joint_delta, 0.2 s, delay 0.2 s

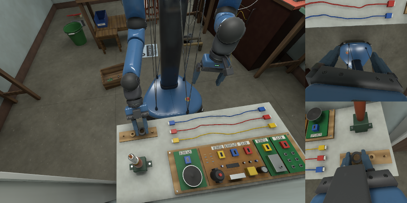R joints 9 -8 93 16 -43 -23, 535 -249 45, 70 7 -71, 11 -99 0, 33. L joints -25 -5 120 4 -109 -165, 378 62 146, 7 -11 -99, -20 -98 9, 94. Torso joints 726. Base. Camera 750 -183 637, -52 0 -85, 10 99 -7

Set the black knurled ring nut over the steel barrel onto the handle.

R557555586612297335490 L500501499500500500500
